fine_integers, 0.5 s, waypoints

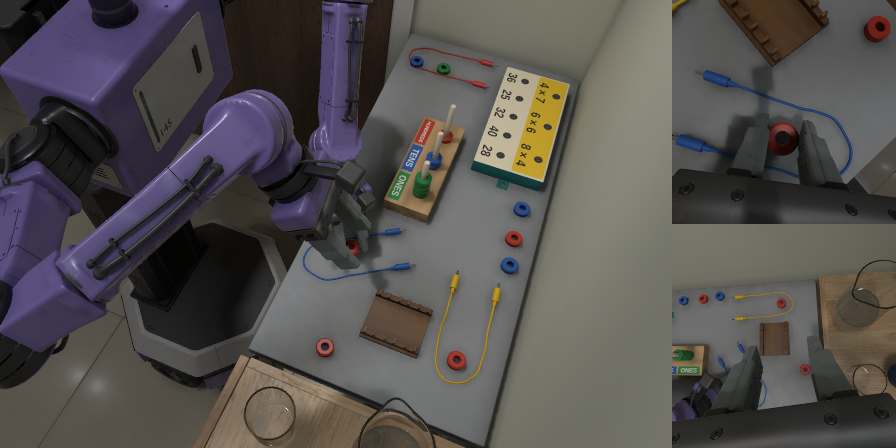R 518 -203 355, 56 7 -83, 12 -99 0, 48. L 467 -41 48, 33 -37 -87, -75 -66 0, 32. Camera 629 -547 974, -19 49 -85, 93 38 1
51806,-20274,35476,-29652,-1763,-9075,4759,46746,-4105,4828,25909,-11815,6913,3177

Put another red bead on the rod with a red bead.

51756,-20248,35504,-29655,-1763,-9084,4759,51177,12439,15609,27606,-8863,7274,0
